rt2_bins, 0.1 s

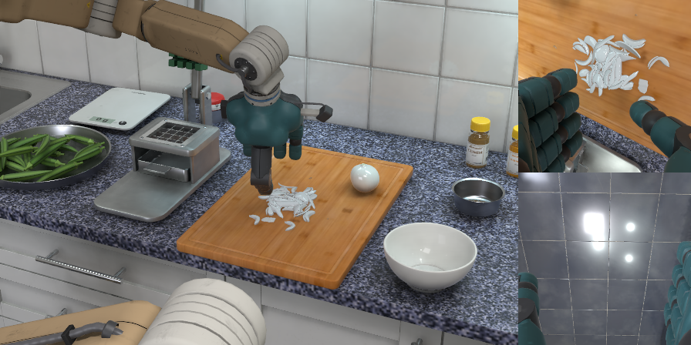R 662 -241 1107, 0 0 -100, 0 100 0, 156, tips 0 -96 181, 43 93 184, 14 93 184, -14 93 184, -43 93 184. L 308 635 1028, -12 37 -92, 24 -89 -39, 60, tips 0 44 180, 43 -41 183, 14 -41 183, -14 -41 183, -43 -41 183. Camera 881 -605 1719, -38 80 -46, 91 42 -2

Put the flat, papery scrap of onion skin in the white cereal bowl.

0 128 128 128 128 128 128 0 128 128 128 128 128 128 128 128 128 128 128 128 128 128 128 128 129 124 129 128 129 157 128 128 128 128 128 128 128 128 128 128 128 128 128 128 128
